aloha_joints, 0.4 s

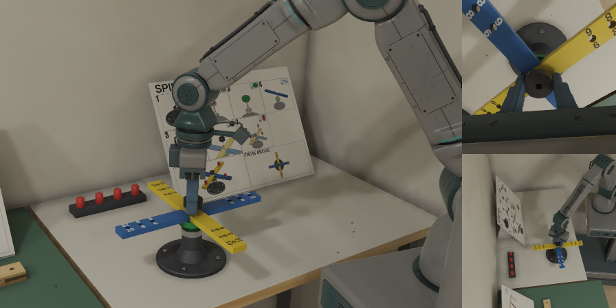R joints -58 28 -8 104 5 48 159, 371 390 125, 0 0 -100, -93 37 0, 36. Torso joints 485. Camera -607 749 641, 85 -38 -37, -39 -92 5
[-1.005, 0.488, -0.140, 1.813, 0.089, 0.841, 2.770, 0.33, 0.485]

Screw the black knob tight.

[-1.011, 0.489, -0.148, 1.815, 0.093, 0.840, 2.801, 0.24, 0.485]
